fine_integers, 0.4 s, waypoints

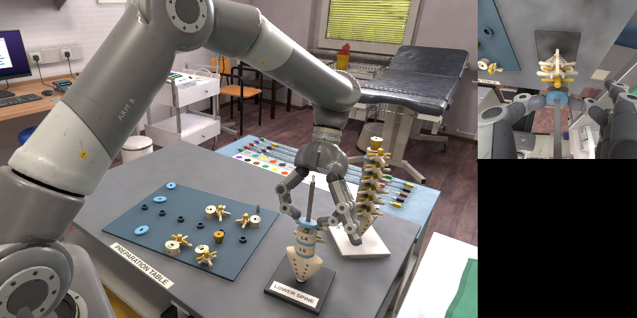R 586 -3 966, -37 -20 -91, 43 -90 3, 36, tips 0 -31 159, 30 95 176, 0 28 160, -30 106 172. Base. Camera 111 -409 1405, 52 74 -43, 82 -57 1
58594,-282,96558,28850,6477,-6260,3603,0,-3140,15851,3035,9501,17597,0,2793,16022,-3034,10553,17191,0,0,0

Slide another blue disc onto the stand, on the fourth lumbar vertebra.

58588,-387,95123,29093,5738,-6330,2130,0,-2008,15280,3034,9464,17613,0,981,15209,-3034,10759,17027,10,0,-1
